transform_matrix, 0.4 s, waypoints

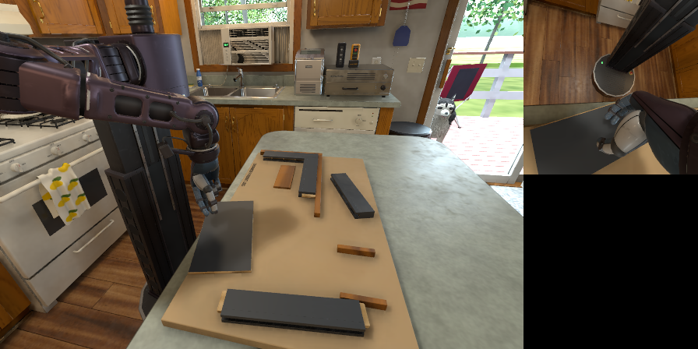R 416 -230 77, 51 -26 -82, -72 38 -58, 30, tips 13 18 104, 20 61 106, 5 61 105, -8 34 55, -18 33 50. Base. Camera 730 -560 400, -43 77 -48, 88 47 -3
matrix: -0.460 -0.723 0.515 0.416 -0.888 0.377 -0.263 -0.230 -0.004 -0.578 -0.816 0.077; gripper: 0.030; thumb: 0.013 0.018 0.104; index: 0.020 0.061 0.106; middle: 0.005 0.061 0.105; ring: -0.008 0.034 0.055; little: -0.018 0.033 0.050
base: 0.000 0.000 0.000

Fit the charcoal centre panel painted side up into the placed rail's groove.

matrix: 0.102 -0.771 0.629 0.400 -0.995 -0.076 0.068 -0.239 -0.004 -0.633 -0.774 0.074; gripper: 0.031; thumb: 0.013 0.017 0.104; index: 0.020 0.061 0.105; ring: -0.009 0.034 0.056; little: -0.017 0.033 0.050
